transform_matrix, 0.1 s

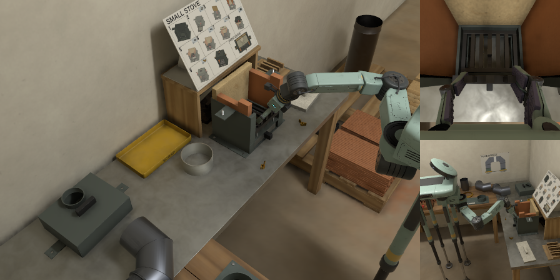R 766 -76 135, 49 0 -87, 0 -100 0, 85. Base. Camera 81 1020 1266, 48 -52 -71, -76 -65 -4
matrix: 0.869 -0.004 0.495 0.766 -0.003 -1.000 -0.003 -0.076 0.495 0.001 -0.869 0.135; gripper: 0.085
base: 0.000 0.000 0.000

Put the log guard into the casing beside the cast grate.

matrix: 0.868 -0.003 0.497 0.766 -0.002 -1.000 -0.003 -0.076 0.497 0.001 -0.868 0.135; gripper: 0.076
